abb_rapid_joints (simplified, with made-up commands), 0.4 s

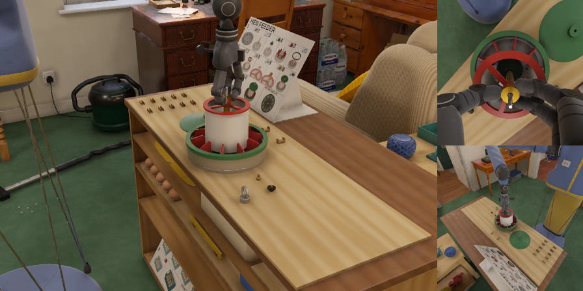R joints 101 49 -114 120 -72 -1 116, 642 -267 181, 0 1 -100, 73 68 1, 18, tips 0 -24 159, 15 16 161, -15 17 161. Torso joints 781. Base. Camera 66 -1439 706, 38 81 -46, 90 -43 -1
MoveAbsJ [101.1,48.8,-113.9,119.7,-72.5,-1.3,116.3], v10, fine, tool0;
g_MoveTo 18.2;
Set_thumb [0.0,-24.1,159.1];
Set_index [15.2,16.1,160.7];
Set_middle [-15.2,17.2,160.6];
Set_torso [781.2];
Set_base [0.0,0.0,0.0];

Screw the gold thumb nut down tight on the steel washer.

MoveAbsJ [104.4,48.8,-114.5,120.7,-73.1,1.2,117.5], v80, fine, tool0;
g_MoveTo 43.3;
Set_thumb [0.0,-35.9,158.0];
Set_index [15.2,31.5,159.7];
Set_middle [-15.2,31.4,159.7];
